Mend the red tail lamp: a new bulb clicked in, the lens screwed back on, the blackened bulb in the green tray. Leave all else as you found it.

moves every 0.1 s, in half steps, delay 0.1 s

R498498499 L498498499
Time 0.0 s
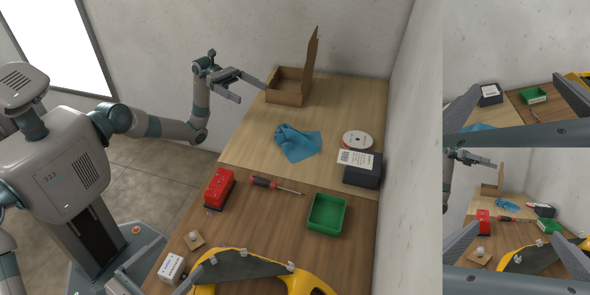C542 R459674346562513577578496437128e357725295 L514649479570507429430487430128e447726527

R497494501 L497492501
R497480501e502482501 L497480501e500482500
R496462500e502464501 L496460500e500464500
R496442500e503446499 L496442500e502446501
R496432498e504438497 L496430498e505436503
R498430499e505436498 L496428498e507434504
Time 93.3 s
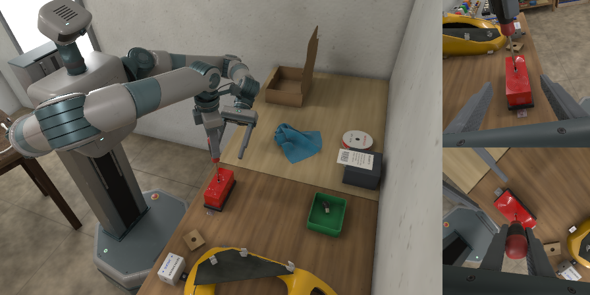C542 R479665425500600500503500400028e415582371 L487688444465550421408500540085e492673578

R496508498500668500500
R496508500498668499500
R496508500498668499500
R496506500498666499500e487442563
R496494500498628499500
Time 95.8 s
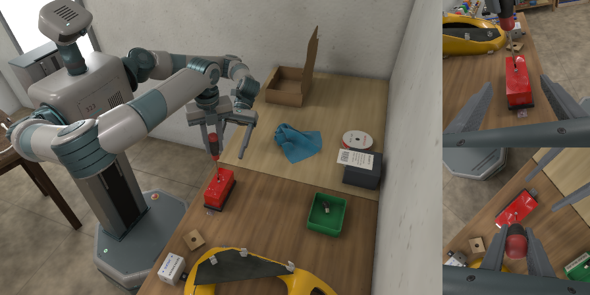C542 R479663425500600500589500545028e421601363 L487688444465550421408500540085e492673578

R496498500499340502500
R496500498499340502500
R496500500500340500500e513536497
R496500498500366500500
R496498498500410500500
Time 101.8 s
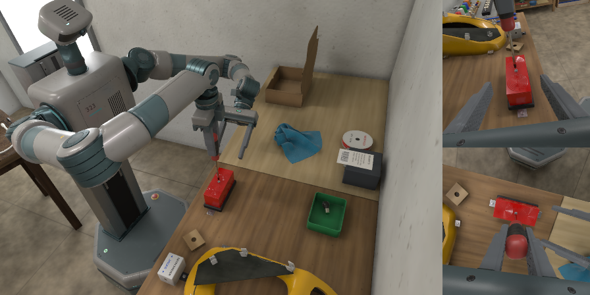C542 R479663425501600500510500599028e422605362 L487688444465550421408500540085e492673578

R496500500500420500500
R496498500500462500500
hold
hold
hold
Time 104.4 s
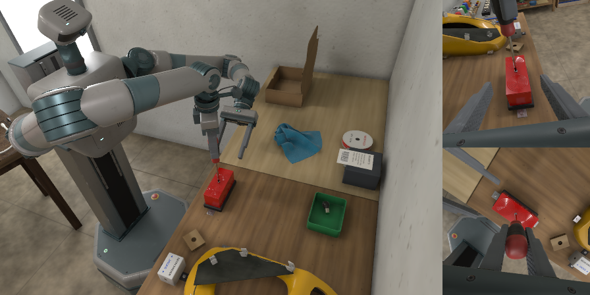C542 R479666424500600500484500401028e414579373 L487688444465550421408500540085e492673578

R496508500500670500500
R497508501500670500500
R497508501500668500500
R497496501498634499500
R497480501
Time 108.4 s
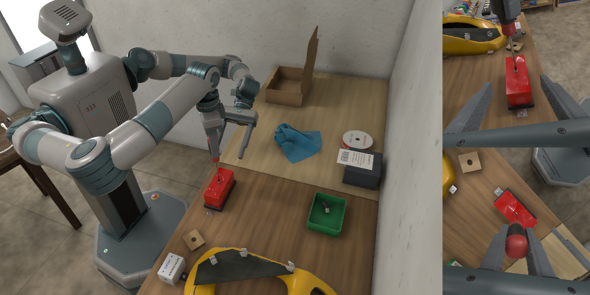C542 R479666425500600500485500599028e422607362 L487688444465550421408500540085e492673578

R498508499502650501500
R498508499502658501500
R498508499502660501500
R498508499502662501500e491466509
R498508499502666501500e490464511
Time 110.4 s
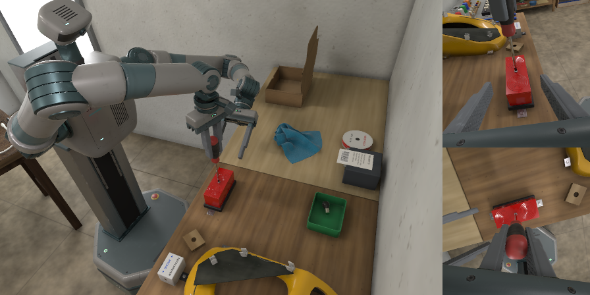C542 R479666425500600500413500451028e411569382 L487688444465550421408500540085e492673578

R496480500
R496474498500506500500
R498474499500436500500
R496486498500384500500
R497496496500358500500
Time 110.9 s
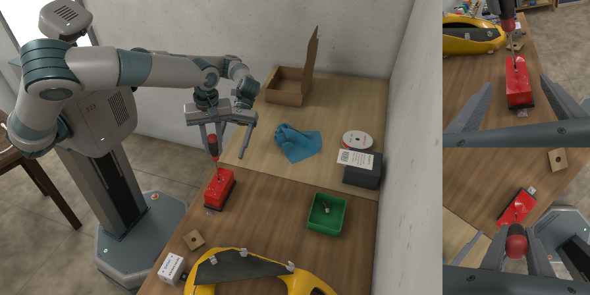C542 R479663425500600500403500475028e410567382 L487688444465550421408500540085e493673578

R499498497501348498500e519558447
R498498499501344498500
R498498499501344498500
R498500499500342500500
R498500499500344500500e522560464
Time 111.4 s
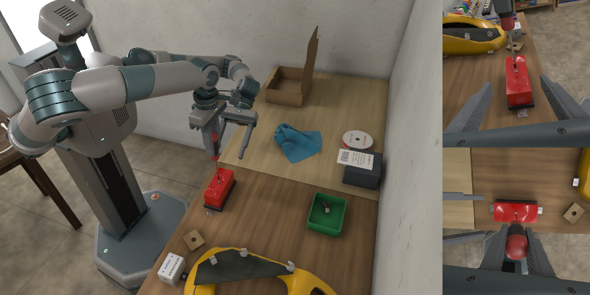C542 R479663425500600500470500405028e413578372 L487688444465550421408500540085e492673578

R500500500500342500500
R500500500501344498500
R497500501501342498500e519554476
R497500501501344498500
R497500501500342500500
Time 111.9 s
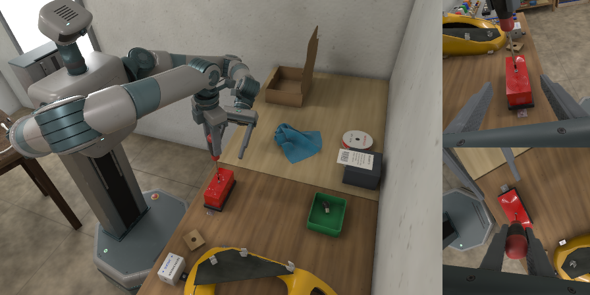C542 R479663425500600500568500427028e417589367 L487688444465550421408500540085e492673578

R497500501500344500500
R497500501500344500500e518548486
R497498501500376500500
R496498500500422500500
hold
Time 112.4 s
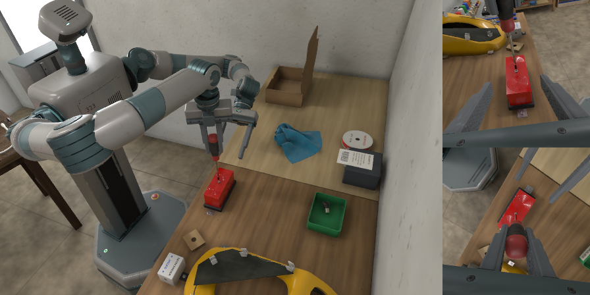C542 R479664425500600501599500515028e419597364 L487688444465550421408500540085e492673578

hold
hold
R498498499501498498500
hold
hold
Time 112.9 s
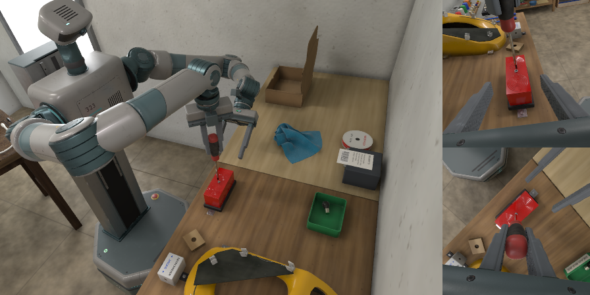C542 R479664425500600501597500525028e419597364 L487688444465550421408500540085e492673578

R496510498498500499500
R499520497498506499500
R499522497498544499500
R496514498500588500500
R496506498500626500500e494472513
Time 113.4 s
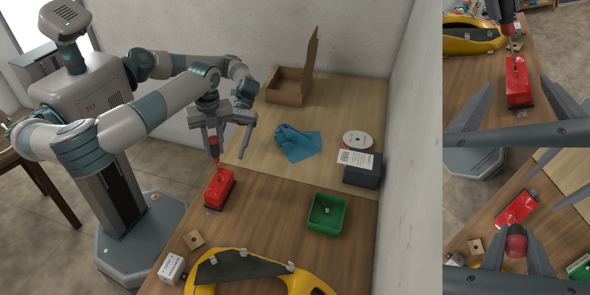C542 R480666425500600500599500515028e420597364 L487688444465550421408500540085e492673578

R496506498500644500500
R496506498500650500500
R496506498500652500500e490458520
R496506500500652500500
R496506500500652500500
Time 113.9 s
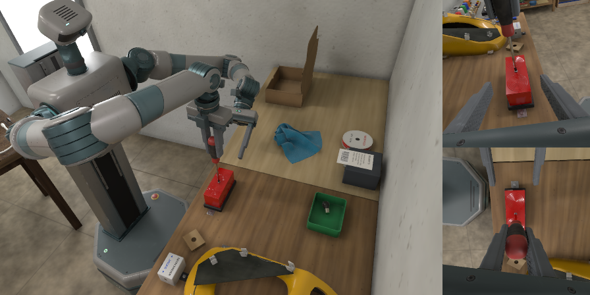C542 R479666424500600500571500429028e417589367 L487688444465550421408500540085e492673578

R496506500500652500500
R496506500501652498500e488452530
R496506500501654498500
R496506500501654498500
R497506501500654500500
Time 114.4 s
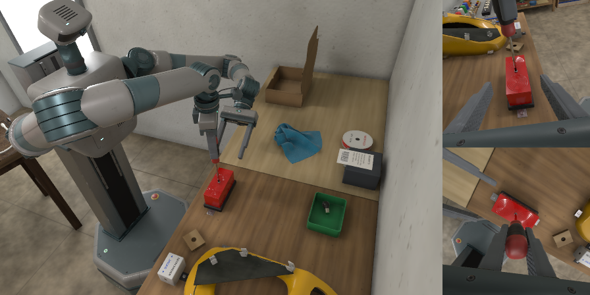C542 R479666424500600500478500403028e414579372 L487688444465550421408500540085e492673578

R497506501500646500500
R497506501500608500500
R497506501499566497500
hold
hold
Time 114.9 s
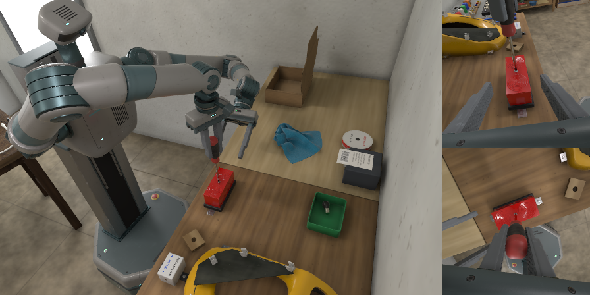C542 R479666425500600500418500443028e413573378 L487688444465550421408500540085e492673578

hold
hold
R498484499 L506484483504484511500
R498462499 L518468464509466522500
R498440499501500498500e485478508 L529452445514448536500
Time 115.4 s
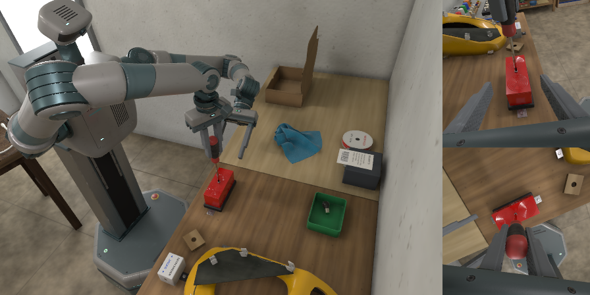C542 R479666425500600500416500446028e412573378 L488687443467550420407498537085e493672577

R497418496501498498500e479470510 L535440435518436545500
R498400486500494491500e467466499 L534432432519430547500
R501412467502490487500e461476481 L537434429520428550497
R512424439502488479500e445486453 L541436426521426553500
R521442412504488469500e431496428 L543436423522422555497
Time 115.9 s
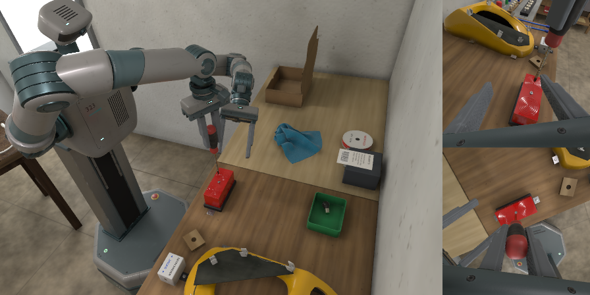C542 R479651422504600500418503443028e405566376 L495676431486554417406467495082e501666565

R524462393503488462500 L542436425522420555500
R524476384504488455500 L539436426522418555497
R525484381502486454500 L538438427522418555500
R527492382503486453500 L535440430524418556497
R530496381502488454500 L534444432524418556500
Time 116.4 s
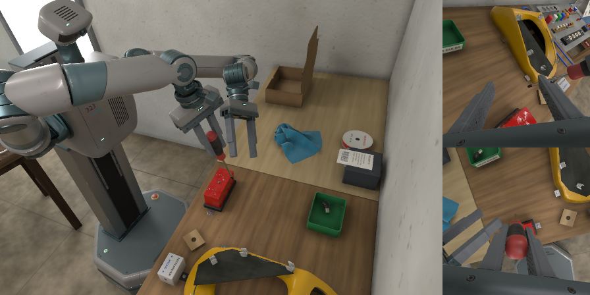C542 R485645402530595504427526437028e388570357 L503665416506565424440442445074e509656541

R531500379502488454500 L529446432524418556497
R531502384502490456500 L526448433524418556500
R529504392501490458500 L526448435524418556497
R523502418499494466500 L523450435524418556500
R513500451 L522450437522418555497
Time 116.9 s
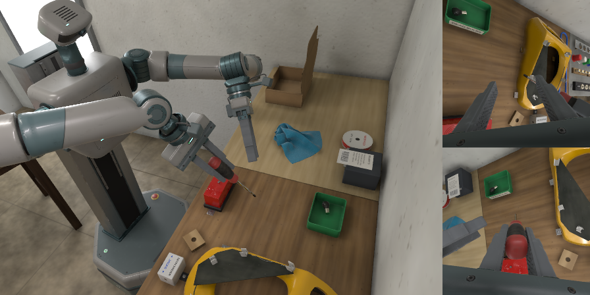C542 R491645379555583509442546433028e374581341 L510655403515580442501441419068e510641512

L518452442522422551500
L517456448520430546497
L511466463514446534500
L506478479508468520497
hold
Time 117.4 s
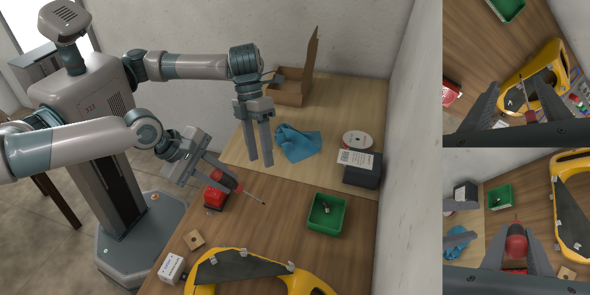C542 R493646374561579509446549432028e372583339 L513647392510591460555462426059e504628491

L500494500501494503497
hold
L499498502500500500497
hold
L499498502498500499497
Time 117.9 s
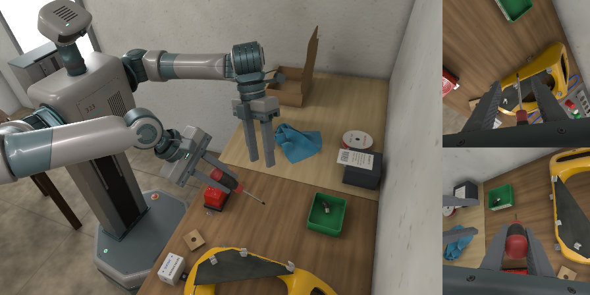C542 R493646375561579509446549432028e372583339 L514646391510592462559464428053e503627490

hold
L498498504500500500497
hold
hold
hold
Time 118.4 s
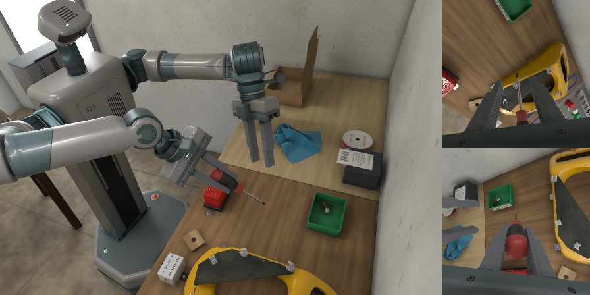C542 R493646375561579509446549432028e372583339 L514646391510592462559464428047e503627490

hold
hold
R502498505 L502498505498500499497
hold
hold
hold
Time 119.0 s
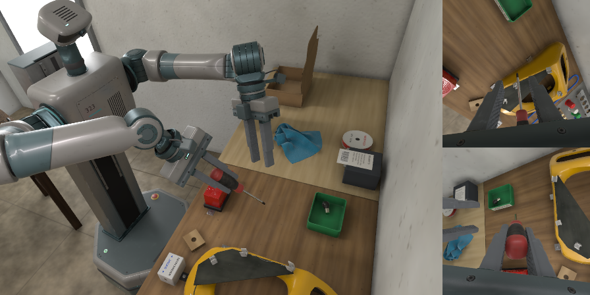C542 R493646375561579509446549432028e373583339 L514646391510592461559463428044e504627491

hold
R496498503501498498500
hold
hold
R498496504500500500500
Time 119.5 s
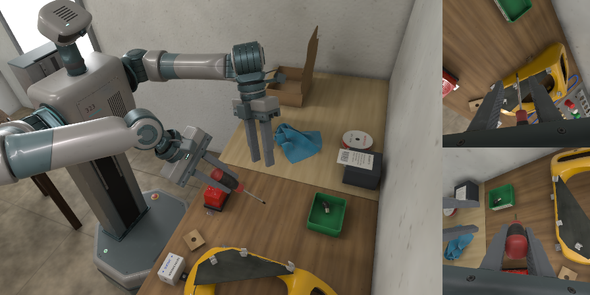C542 R493646375561579510447550432028e372583339 L514646391510592461558463428044e504627491

Re506496505
hold
hold
R499498502 L496500500500500500497
L487516485
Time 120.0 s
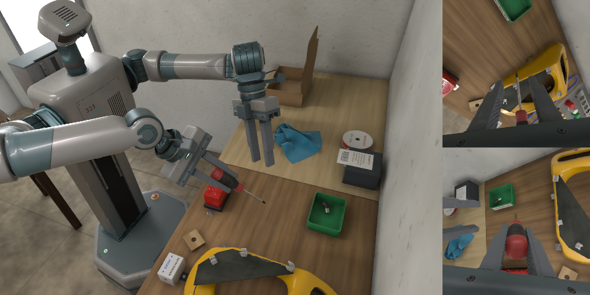C542 R493646375561579510446550432028e372582339 L514646392510592461558463428041e504627491

L476534468
L465552449
L458560441502500501495
L457562439
L460556445
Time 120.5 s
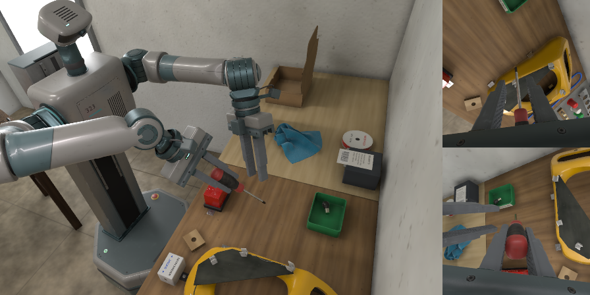C542 R493646375561579510446550432028e372582339 L508655382509592462559464427036e501632484

L472538462
L483520480497502501500
L494506495
hold
hold
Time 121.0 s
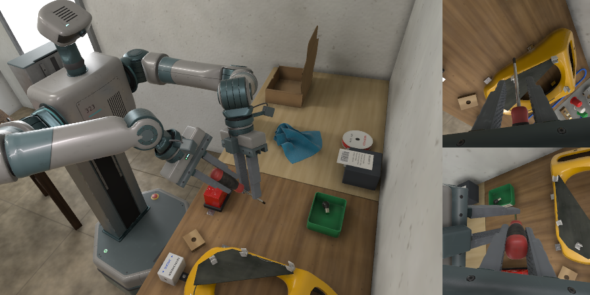C542 R493646375561579510446550432028e372582339 L505661377509592462558464427036e500635480

L499498502500500500464
hold
hold
hold
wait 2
R498498504498500499531
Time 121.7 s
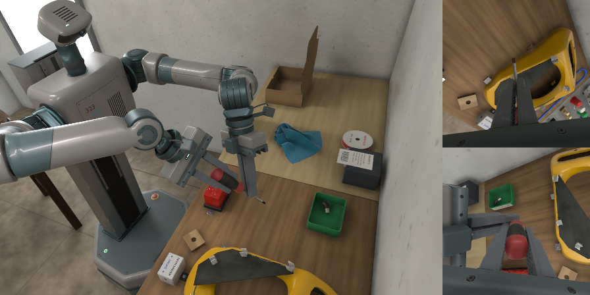C542 R493646375561579510446550432028e372582339 L505661377509592462558464427005e499635480

hold
hold
R499498502500500500500 L498496504
R490488502
R478468500
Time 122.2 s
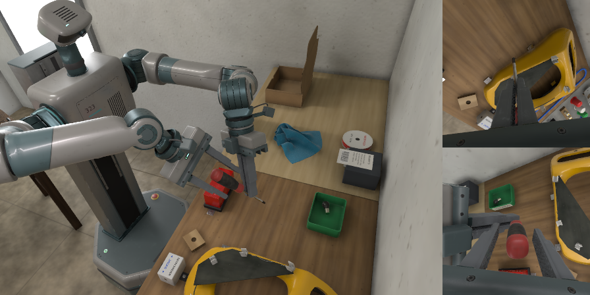C542 R493646375561579510446550432059e372582339 L505661377509592462558464427005e499635480

R457444497
R440420495
R427408491500500500507 L506506519504506493500
R418404482 L527522545511520478500
R410416469500500500526e415494487 L548538570519532462500
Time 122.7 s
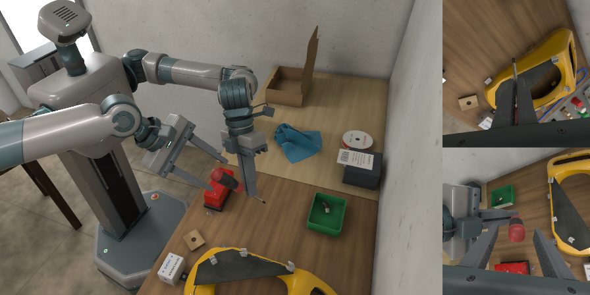C542 R482632373561578509447550432066e360580338 L506662379511592463555463425005e500635481

R408434452 L561550588523542453500
R407454436500500500525 L566554597526546448500
R407470423 L567556600527548449500
R414482422499500502515 L568554598528548447500
R425488430 L568554598528546447500
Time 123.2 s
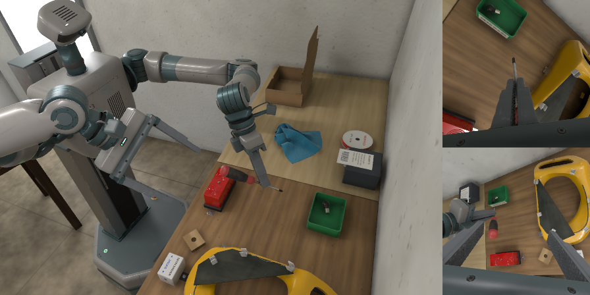C542 R464623360562578510447550432128e342584333 L518672396532590472517465408005e506637496

R445492448 L568552598528546447500
R467496472 L569552599528546447500
L568556596527548449500
R494498499 L566564593527546449500
R497498501500500500500e501496503 L559576583525542454500
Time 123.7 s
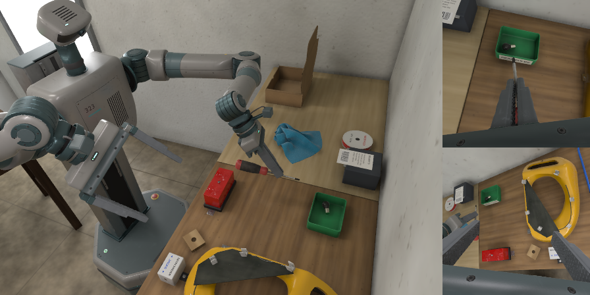C542 R457622354561579509446550432128e335589331 L532683414555580474478484404005e510640515

L547588568521536461500e505540580
L533598550516526472500e501546561
L518606531e498554537
L507606517504508491500e495558515
L503602508e494558508
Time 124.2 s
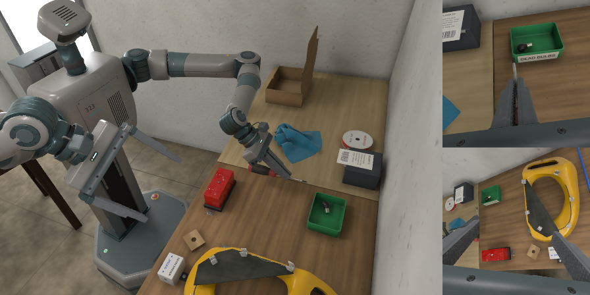C542 R457622353561579510447550432128e334588331 L539702424564571472460500408005e510649526

L500588504e494548499
L496566503e494540495
L496542503
hold
L499508502499500502540
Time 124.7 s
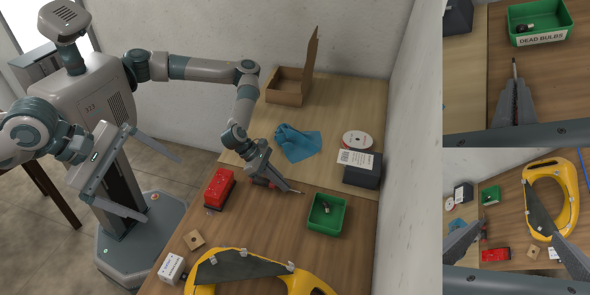C542 R457622353561579510446550432128e335588331 L539715424565571471459500409005e509656527

hold
hold
hold
hold
hold
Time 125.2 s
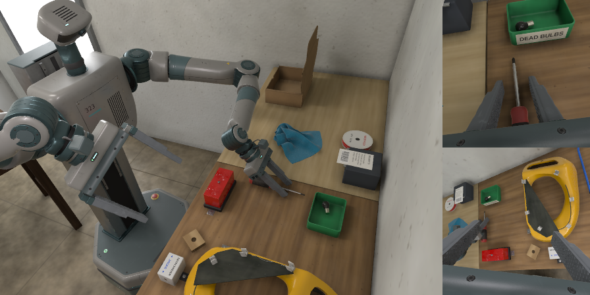C542 R457622353561579510446550432128e335588331 L539716424564571471459500409045e509656527

L499476502
L498450504500500500508
L496416504
L491392509500500500532e507444504
L481382515e507436508
L471382523500500500528e506432514
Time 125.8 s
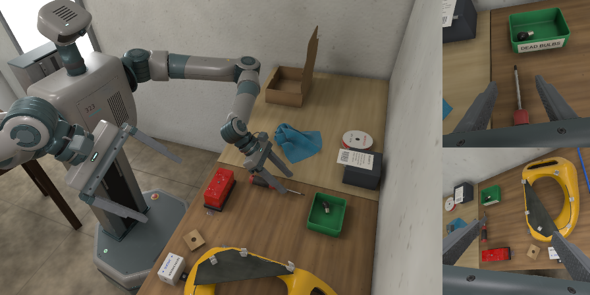C542 R457622353561579510446550432128e335588331 L538703425564571471459500409079e511649528

L463394531e505438518
L461408534500500500521
L461422534
L465434530
L476454522
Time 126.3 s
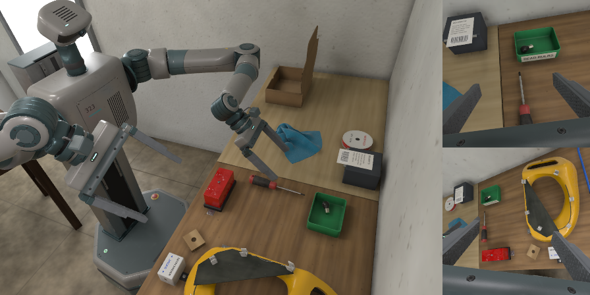C542 R457622353561579510446550432128e335588331 L531685430564571471459500409128e511639532

L487474513
hold
hold
hold
hold
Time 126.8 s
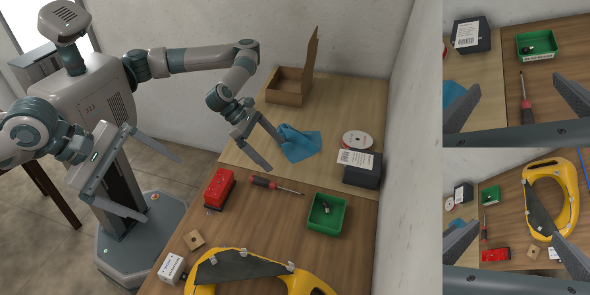C542 R457622353561579510446550432128e335588331 L529680432564571471459500409128e511637532

hold
hold
hold
hold
hold
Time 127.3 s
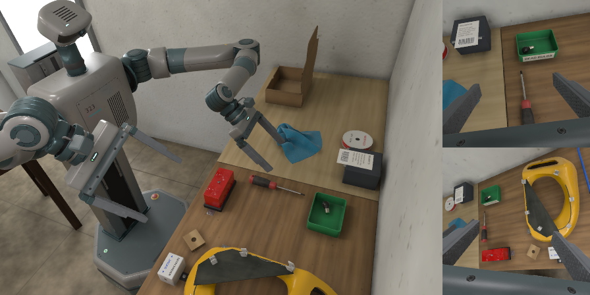C542 R457622353561579510446550432128e335588331 L529680432564571471459500409128e511637532

hold
hold
hold
hold
hold
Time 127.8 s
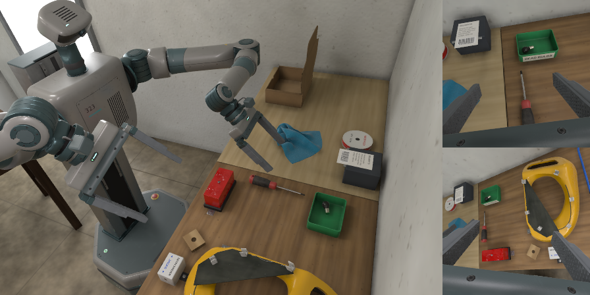C542 R457622353561579510446550432128e335588331 L529680432564571471459500409128e511637532

done
